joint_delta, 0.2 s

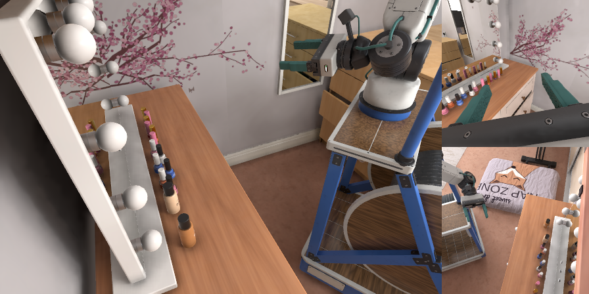R joints -88 1 138 -85 82 -55, 465 329 328, 99 0 -17, 4 -97 23, 84. Camera 196 1008 601, 48 -62 -63, -82 -57 -6

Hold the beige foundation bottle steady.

R533533471450409499489
